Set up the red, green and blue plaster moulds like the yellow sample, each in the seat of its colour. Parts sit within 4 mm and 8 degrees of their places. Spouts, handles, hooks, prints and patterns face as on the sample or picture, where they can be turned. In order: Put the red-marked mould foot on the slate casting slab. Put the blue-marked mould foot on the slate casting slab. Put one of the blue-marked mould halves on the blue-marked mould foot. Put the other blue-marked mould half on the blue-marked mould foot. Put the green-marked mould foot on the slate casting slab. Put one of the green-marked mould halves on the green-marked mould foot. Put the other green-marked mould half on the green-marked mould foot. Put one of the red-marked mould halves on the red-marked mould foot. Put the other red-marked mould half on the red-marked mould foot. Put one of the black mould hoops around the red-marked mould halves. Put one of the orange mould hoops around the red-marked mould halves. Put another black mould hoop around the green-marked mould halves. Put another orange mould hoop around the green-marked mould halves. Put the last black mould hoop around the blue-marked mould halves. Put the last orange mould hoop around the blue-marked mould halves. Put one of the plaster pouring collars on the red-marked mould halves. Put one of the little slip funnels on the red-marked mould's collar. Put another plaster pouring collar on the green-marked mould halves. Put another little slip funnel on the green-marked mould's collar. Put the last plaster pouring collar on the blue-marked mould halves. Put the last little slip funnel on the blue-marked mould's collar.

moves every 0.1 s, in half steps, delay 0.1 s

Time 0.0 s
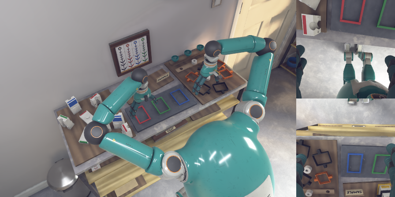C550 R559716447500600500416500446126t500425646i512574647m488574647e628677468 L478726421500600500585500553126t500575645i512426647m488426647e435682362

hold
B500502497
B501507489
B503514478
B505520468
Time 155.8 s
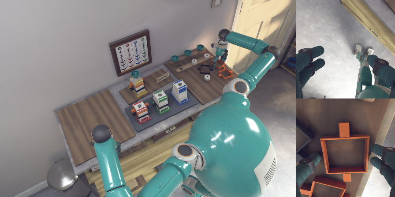C550 R603770547500600500573500568083t500449646i512550647m488550647e654710493 L443733356499600500541500591070t500545645i512457647m488457647e471696290

Rt500505500i500497500m500497500
Rt500506500i500496500m500496500
hold
Ri500496500m500496500
Ri500496500m500496500
Ri500496500m500496500
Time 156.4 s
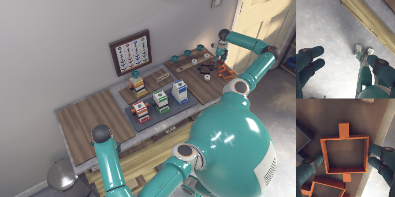C550 R603770547500600500573500568074t500455646i512545647m488545647e654710493 L443733356499600500541500591070t500545645i512457647m488457647e471696290

Rt500502500i500496500m500496500
Rt500503500i500496500m500495500
Rt500499500i500495500
Rt500504499i500497499m500497499
Rt500515499i500490499m500491499
Rt500526496i500485498m500485498
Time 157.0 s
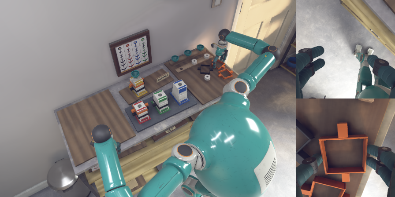C550 R603770547500600500573500568070t500454646i512541647m488541647e654710493 L443733356499600500541500591070t500545645i512457647m488457647e471696290

Rt500526495i500482497m500482497
Rt500527495i500480497m500479497
R500496500i500479497
R500488500t500526495
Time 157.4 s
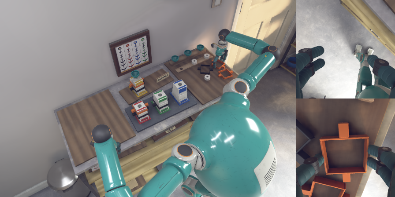C550 R603770547500600500573500568066t500457645i512541647m488541647e654710493 L443733356499600500541500591070t500545645i512457647m488457647e471696290

R497476497
R489462490500496500500
R475452481500492500500
R459448467500486500500
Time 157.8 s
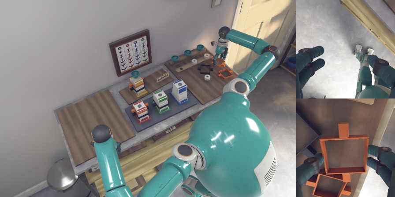C550 R602764546500600500572500569066t500457645i512541647m488541647e654710493 L443733356499600500541500591070t500545645i512457647m488457647e471696290

R442448454500478500500
R430452446498474499500e481494519
R424456440498472499500
R421460436500472500500
